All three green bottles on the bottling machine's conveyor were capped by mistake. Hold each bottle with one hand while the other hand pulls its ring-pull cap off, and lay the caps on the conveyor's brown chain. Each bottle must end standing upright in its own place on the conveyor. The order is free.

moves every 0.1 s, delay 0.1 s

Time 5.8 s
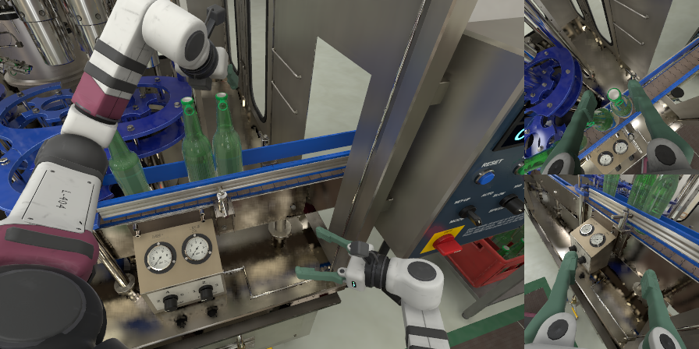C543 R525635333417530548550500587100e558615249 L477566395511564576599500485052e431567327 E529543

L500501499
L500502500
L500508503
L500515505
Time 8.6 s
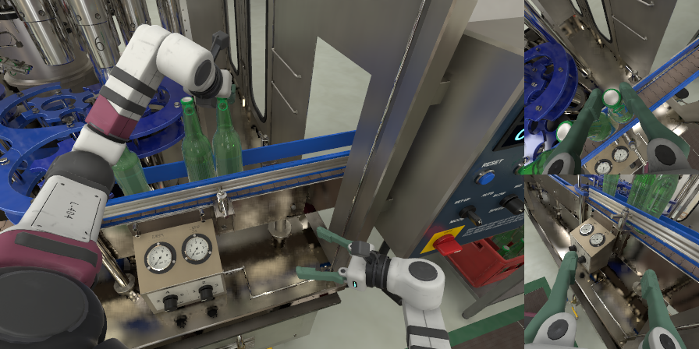C543 R525635333417530548550500586100e558615248 L478577399512564576599500485026e432574325 E529543

hold
hold
L501496499
L502491499
L504482500
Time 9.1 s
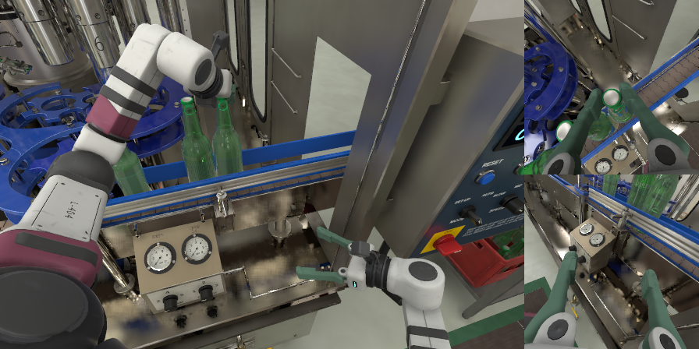C543 R525635333417530548550500586100e558615248 L478577399511565575599500485026e432574325 E529543

L505472499
L504462495
L502458494
L501460495
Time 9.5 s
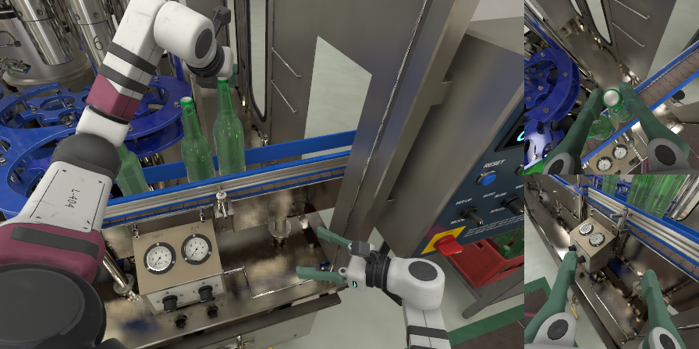C543 R525636333417530548550501587100e558615247 L479568399511565575599500485026e435568327 E529543

L500467495
L501476492
L503483487
L506490478
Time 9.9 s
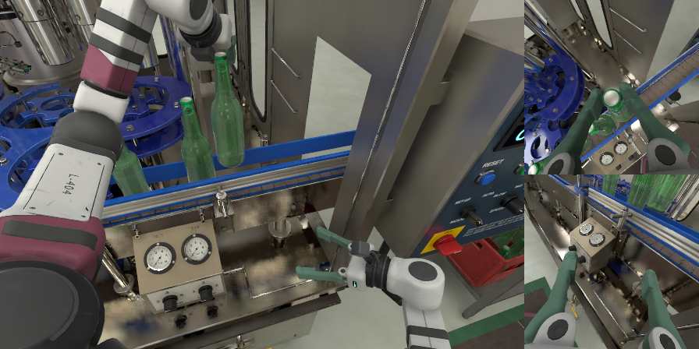C543 R525636333417530548550500587100e558615248 L479554398511565575599500485026e438560330 E529543

L509495469
L511498464500501500500
L513499463500502500500
L515502469500505499500
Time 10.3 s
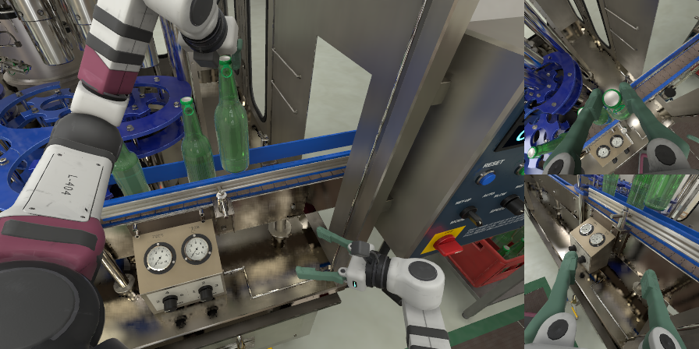C543 R525636333417530548550500587100e558615248 L484553386512564576599500484026e437561330 E529543

L517506476500507499500
L520510481500510500500
L522513482500512500500
L524517479500514500500
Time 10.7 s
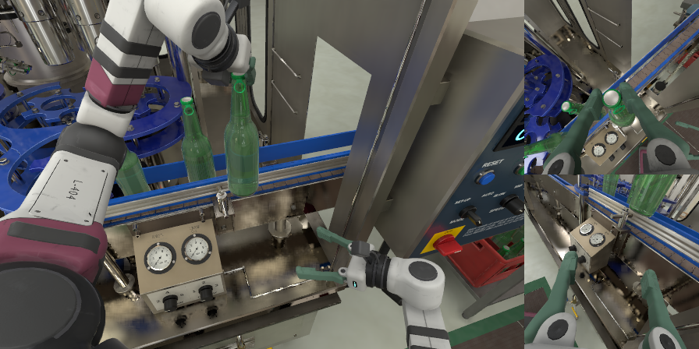C543 R525635333417530548550500587100e558615248 L492557377521564574596500472026e438564330 E529543

L526521475500517500500
L525526473500518500500
L522530471500519500500
L518533470500519500500
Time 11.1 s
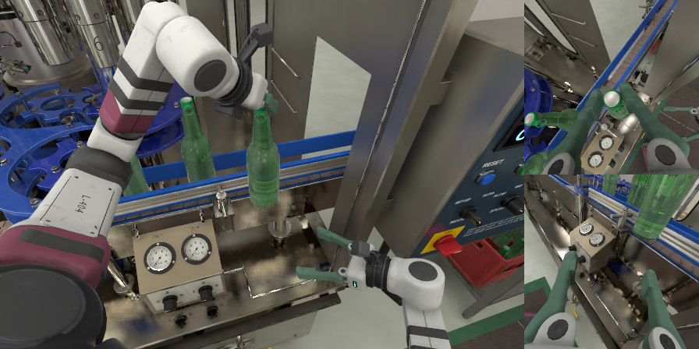C543 R525636333417530548550500587100e558615248 L502568367539564566586500449026e438573328 E529543

L516534470500519500500
L513535469500519499500
L511535469500519499500
L509532471500517500500
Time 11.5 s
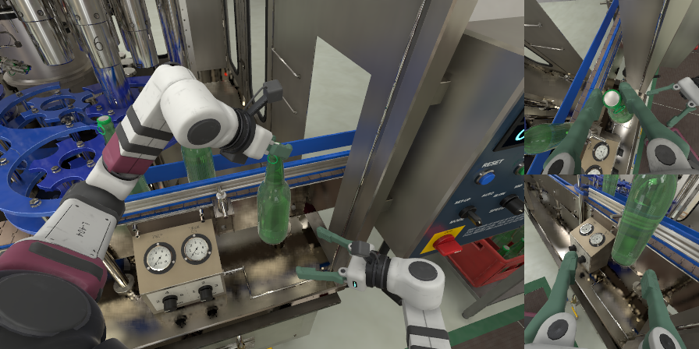C543 R525636333417530548550500587100e558615248 L509584355556564552568500427026e433586321 E529543

L507527474500514500500
L505522478500511500500
L504517481500509500500
L507511484500506500500
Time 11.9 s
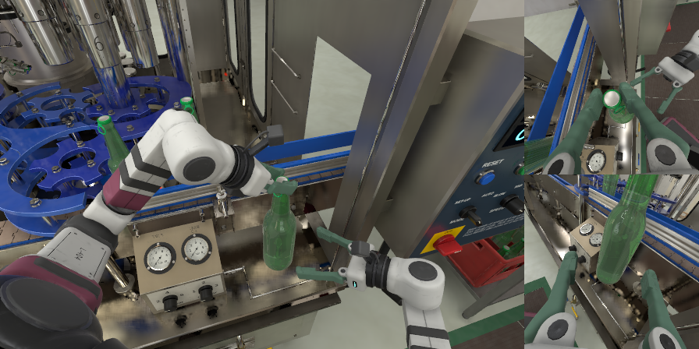C543 R525636333417530548550500587100e558615248 L512595346565564541554500416026e430596312 E529543

L512506484500504500500
L520503482500503500500
L526501481
L528499481
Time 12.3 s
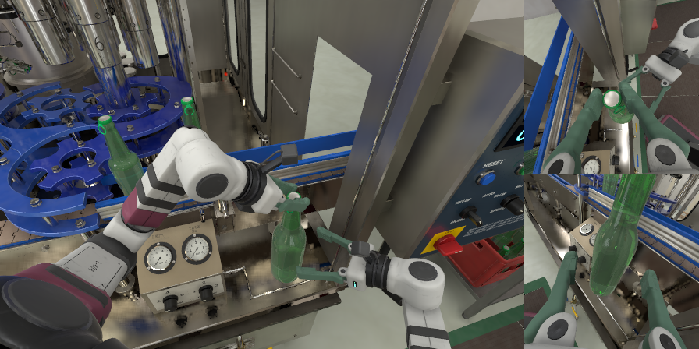C543 R526636333417530548550500586100e558615248 L520600339567564536547500412026e437604309 E529543

L525497482
L519497486
R499501499500500500460 L512498490
R498501499500500500460 L505498494
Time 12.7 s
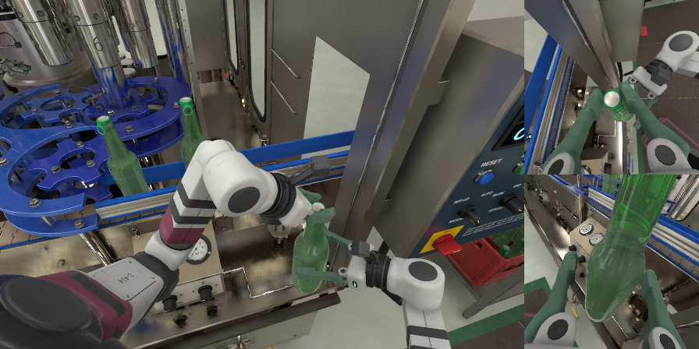C543 R525636333417530548550500586100e557615248 L529600333567565536547500412026e453611305 E529543

R499500499501500500460
R499500499
hold
R500500499500500500460
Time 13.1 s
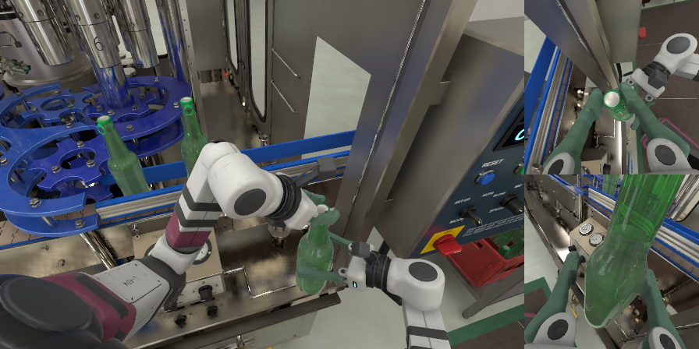C543 R525636333417529548550500586091e558615248 L530600332567565536547500412026e457612304 E529543

R500500499500500500460
R500500499500500499460
R500501499500500500490
R499501499500500500490
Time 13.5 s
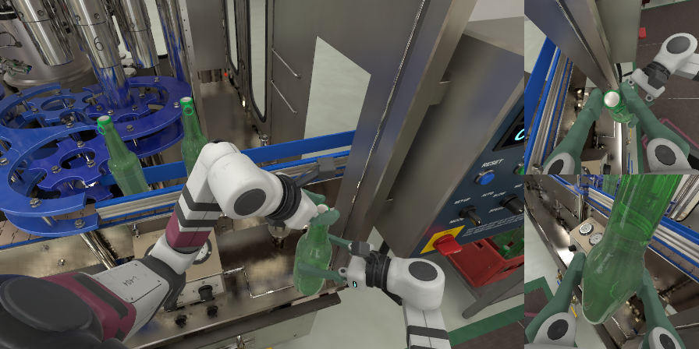C543 R525636333417530548550500587079e558615248 L530600332567564536547500412026e457612304 E529543

R499501499500500500490
R499500498
hold
hold
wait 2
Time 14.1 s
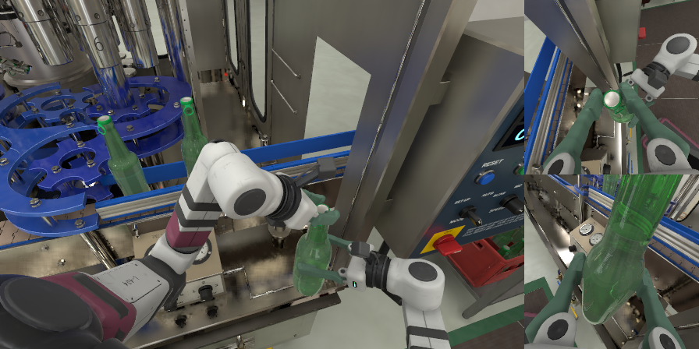C543 R525636333417530548550500587078e558615248 L530600332567564536547500412026e457612304 E529543

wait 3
L498499497
hold
hold
R500500498
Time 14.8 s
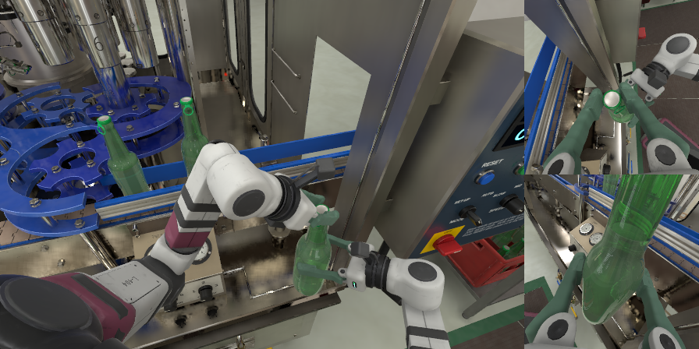C543 R525636333417530548550499587078e558615248 L530600332567564536547500412026e456612304 E529543

hold
L500501498500500500526
R500500499
hold
hold
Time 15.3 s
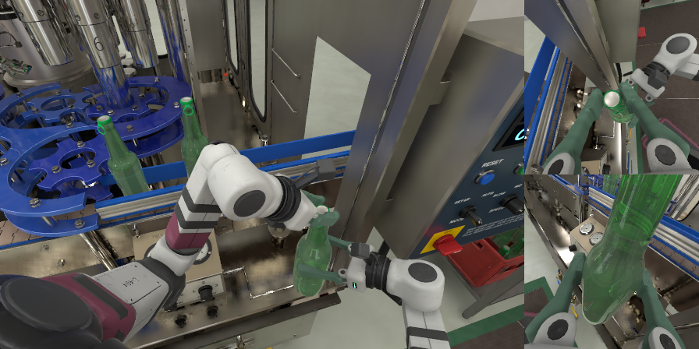C543 R525636333417530548550500587078e558615248 L530600332568564536547500412027e457613303 E529543

hold
hold
hold
hold
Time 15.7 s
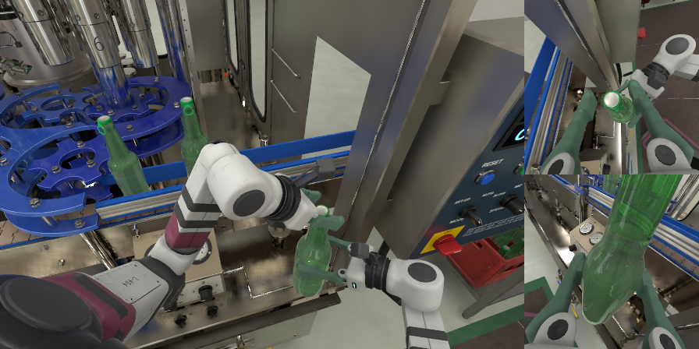C543 R525636333417530548550500586078e558615248 L530600332568564536547500412052e457612304 E529543

L499500498
L493494495
R500499499500500499500 L486489491500500500492
R502500497500500496500 L480489487498500500500
R505502496501500493500 L478494485495500499500
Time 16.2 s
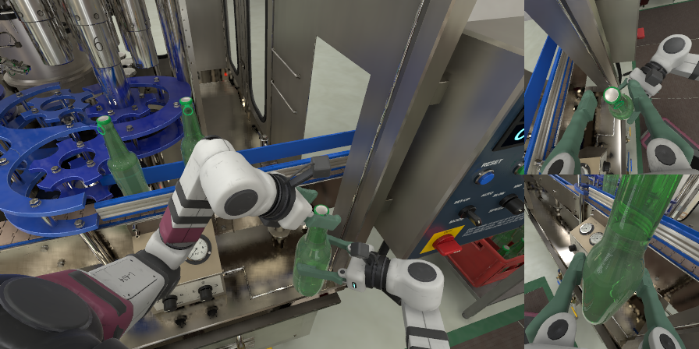C543 R525636333418530548550500587078e557615248 L527597330567564536547500412052e453610306 E529543

R508505495502500489500 L479507484490499499500
R510506494502500486500 L482520484487498499500
R512506493502500484500 L484527483485497499500
R512507493503500484500 L484529482483497498500
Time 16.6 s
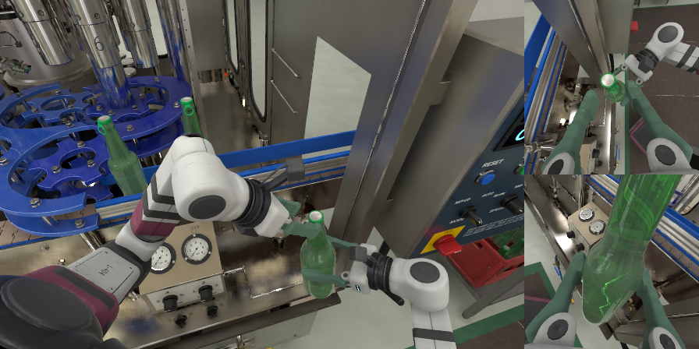C543 R529639331424542549549490586078e558617246 L518600324568568528549487414044e441607307 E529543

R512507493503499483500 L484528483483497498500
R511507493502499483500 L484526485485498499500
R512506493502500483500 L488521488489499499500
R512506493503500484500 L492514492493499499500
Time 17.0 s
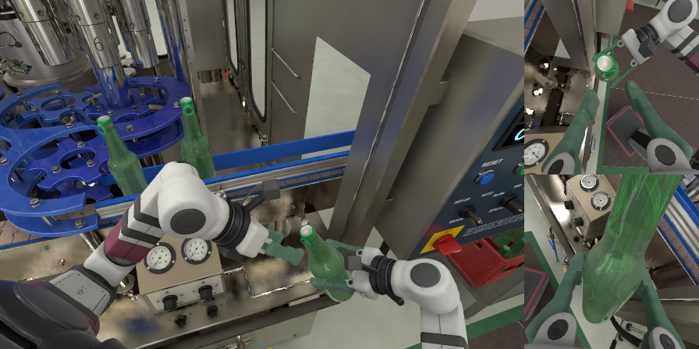C543 R534642329436559550544475586078e557618243 L512612318568572514552466422044e429610297 E529543

R512505494503500484500 L496507495496499500500
R512505494502500485500
R509503495501500488500
R506502496501500492500
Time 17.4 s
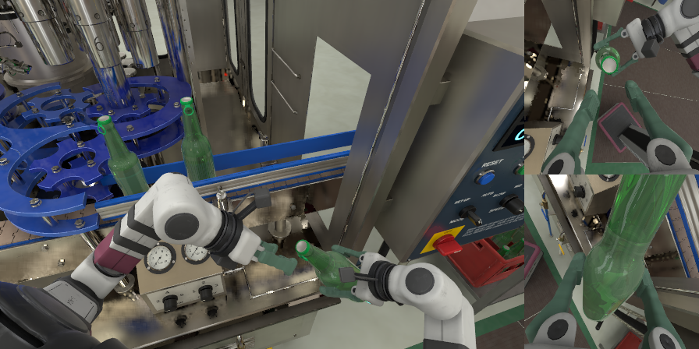C543 R538645327450569552538463585078e555620239 L510615316569572509552460425044e426611293 E529543

hold
R501498498501500498500
hold
hold
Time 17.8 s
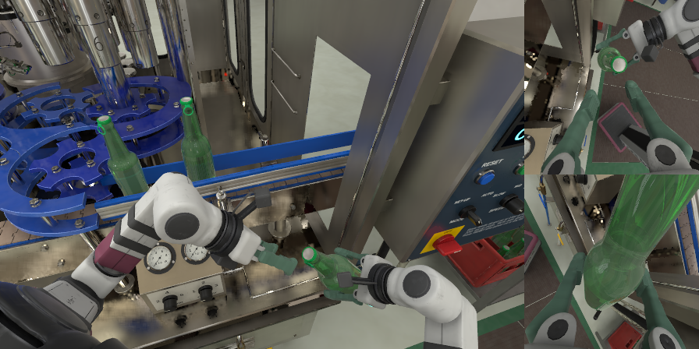C543 R541647326457573553534459585078e554621238 L510615316569572509553460425044e426611293 E529543

L504502497501499502500
L510502496502498505500
L515502495502498508500
L517502494502497509494
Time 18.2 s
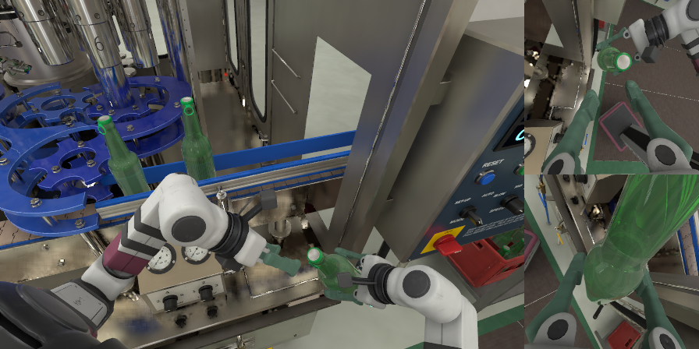C543 R541647326458574553534459585078e554621238 L512616315566574511555463425044e432614294 E529543

L517505495502497508500
L515509497501498506500
L512513499
L511516501
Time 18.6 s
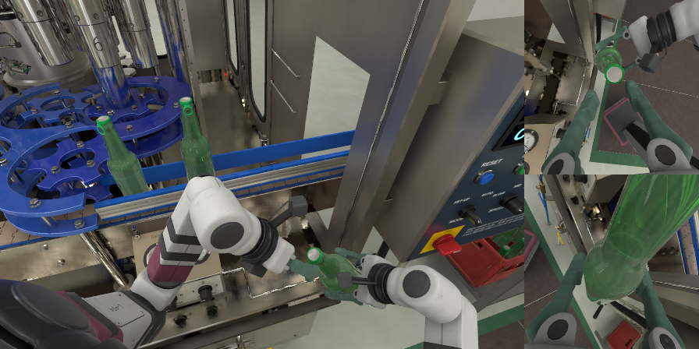C543 R541647326457573553534459585078e553621238 L519618314556581516562471427044e451620291 E529543

L509516501
L507512501
L504507500
hold
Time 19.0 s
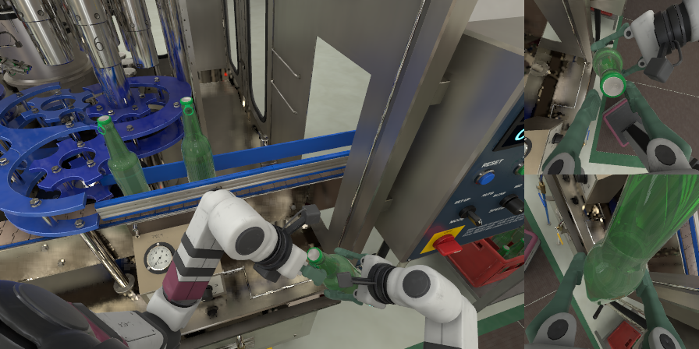C543 R541647326457573553534459585078e554621238 L523624315556581515562471427038e457623284 E529543

hold
hold
hold
hold
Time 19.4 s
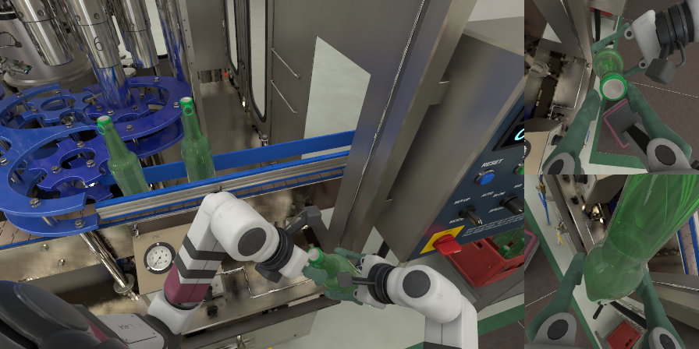C543 R541647326457573553534459585078e554621238 L524625315556581516562471427038e457623283 E529543

L500500499500500500490
L500500499500500500462
L500500499
hold
hold
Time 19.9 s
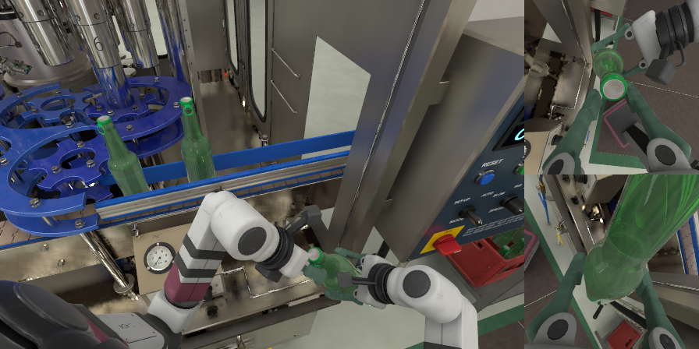C543 R541647326457573553534459585078e554621238 L524625315556581515562471427031e457623283 E529543

hold
hold
hold
R500499498
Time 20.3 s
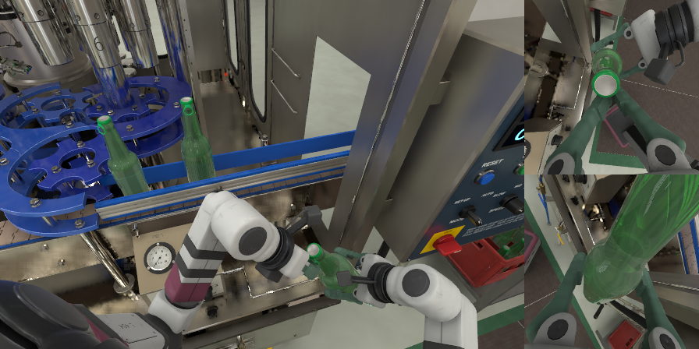C543 R541647326458574553535460585077e554621239 L524625315556581515562471427000e457623283 E529543

hold
hold
L499500499501500500540
L500500499501500500540
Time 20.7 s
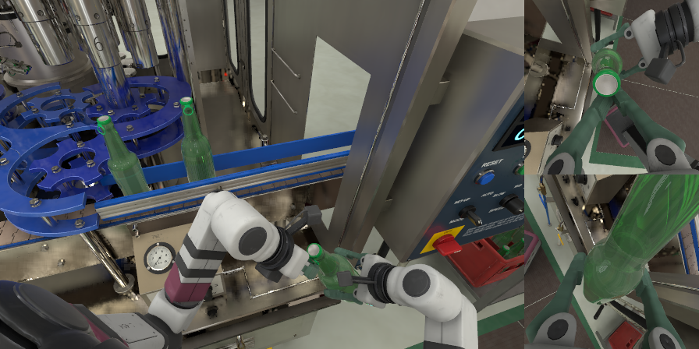C543 R541647326457574552535460585077e554621239 L524625315556581515562471427000e457623283 E529543

L500500499500500500540
L500499499500500500540
L499500499500500500540
L499500499500500499540
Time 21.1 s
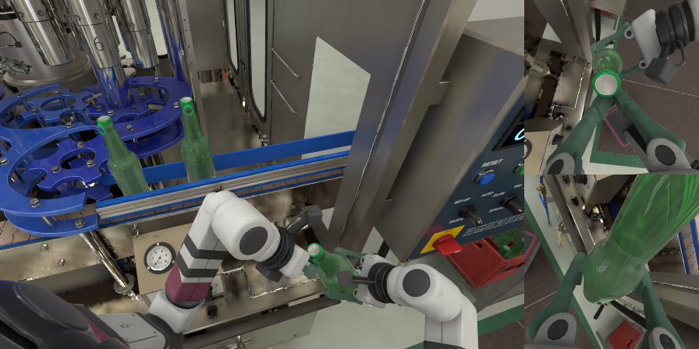C543 R541647326457574552535460585077e554621239 L524625315556582516562472427000e458623283 E529543

L500500499500500500540
L500499498500500500540
L500500498
hold
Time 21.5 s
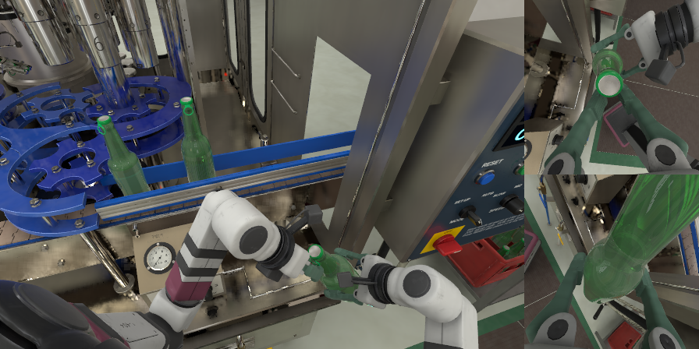C543 R541647326457574553534459585077e554621238 L524624315556582515562471427022e458623284 E529543

hold
hold
hold
hold
L501499499500500503496
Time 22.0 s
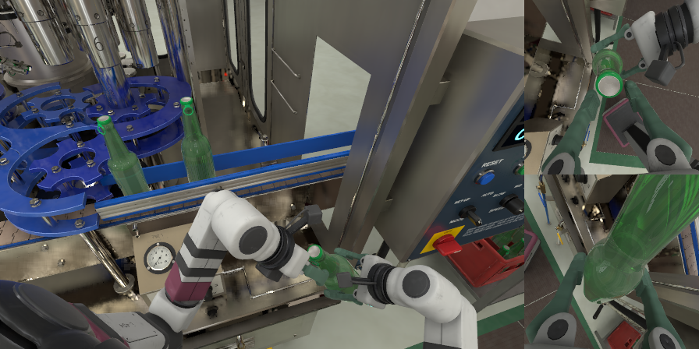C543 R541647326457573553534459585077e554621238 L524625315556582515562471427042e458623284 E529543

L502497499499499505500
L503497499499499505500
L503498499499500505500
hold
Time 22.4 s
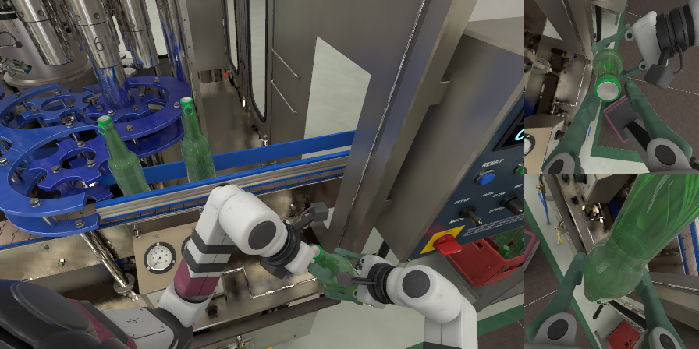C543 R541647326457573553534459585077e554621238 L525624316551585515564474428042e462622286 E529543

hold
hold
hold
hold
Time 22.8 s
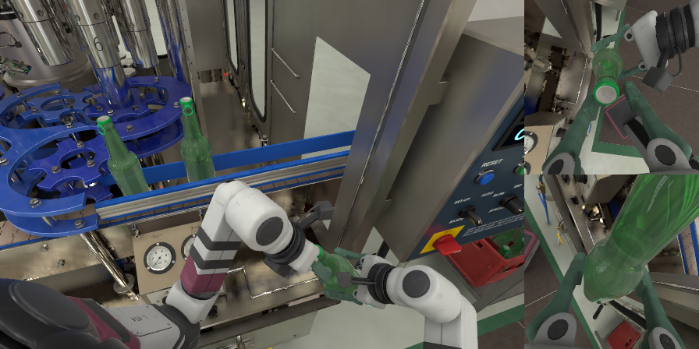C543 R541647326457573553534459585077e554621238 L526623316549586514564475428038e464622287 E529543

hold
hold
hold
L500501499500500500490
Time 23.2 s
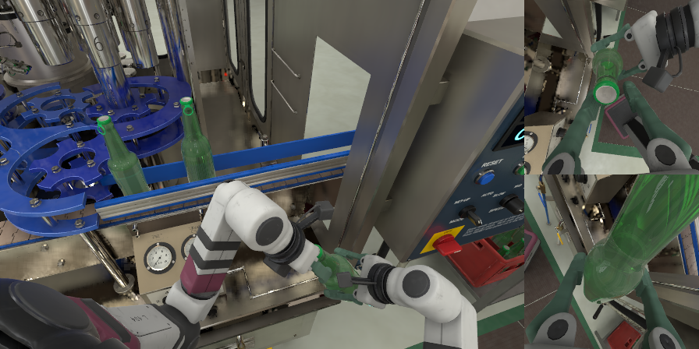C543 R541647326457573553534459585077e553621238 L525623316549586514564475428038e464622286 E529543

L501500499500500500462
hold
hold
hold
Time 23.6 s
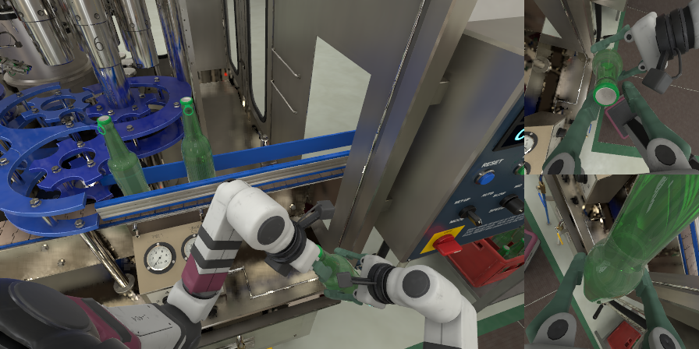C543 R541647326457573553534459585077e554621238 L526623316549586514564475428031e465621287 E529543

hold
hold
hold
hold
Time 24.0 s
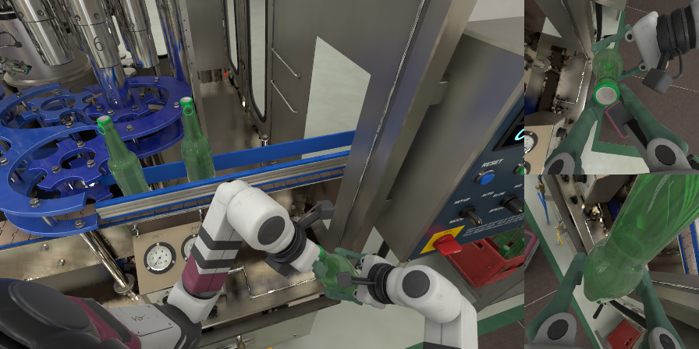C543 R541647326458574553535459584077e554621238 L526623316548586514565475428017e465621287 E529543

hold
hold
hold
hold
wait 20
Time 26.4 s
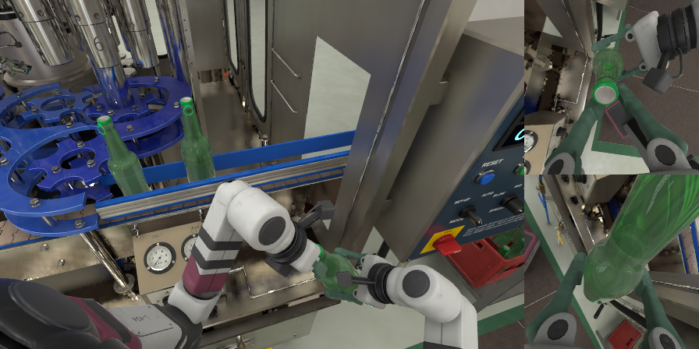C543 R541647326458574553535459584077e554621238 L526623316548587515565476428015e465621286 E529543

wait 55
R499498498501499499500
hold
hold
hold
hold
hold
hold
hold
hold
hold
hold
hold
hold
hold
hold
hold
hold
hold
hold
hold
hold
hold
L501500499
hold
hold
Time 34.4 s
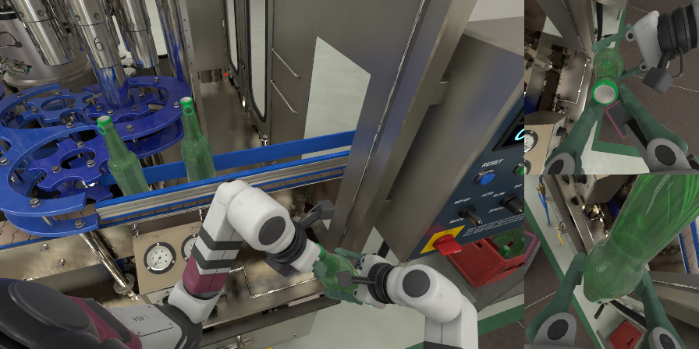C543 R541647326458574553535460585077e554621238 L526623316548587514565476428014e465621287 E529543

R500499499 L500498498502500497500
R500500499 L499495497504500496500
R501502498 L498495496503500497500
R502504497 L498495498502500497500
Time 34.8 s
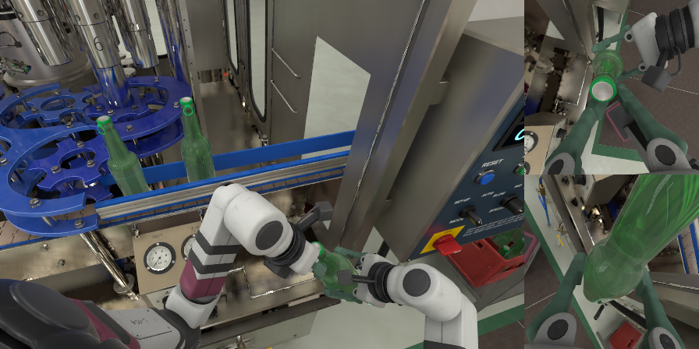C543 R540646326457573553535460585077e554621239 L526623316550585517565476428013e465622285 E529543

R504506498 L498495499
R505507498 L497495499502500498500
R506508498 L497494498502499498500
R505508497 L497492499502499498500
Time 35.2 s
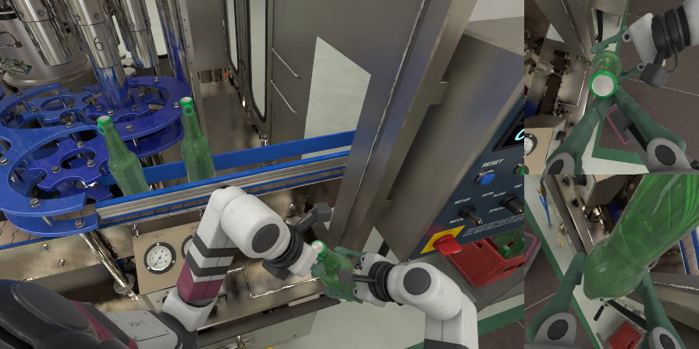C543 R541647326456574552535461585078e554620239 L526622315552584518564476428000e464623284 E529543

R503504498 L497495499502499498500
R502502498 L497497499503499498500
L495494499504498496500
L494491498505497495500
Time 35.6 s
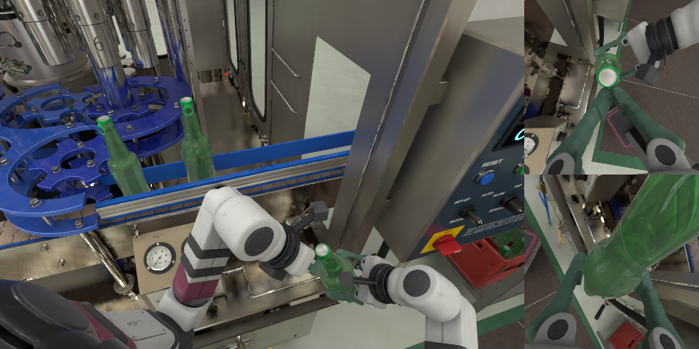C543 R542649326457574552535461585077e555620239 L525620315554581521564476427000e462623284 E529543

L492488497506497493500
L490485497507498492500
L490485496507498493500
L492488496506498494500
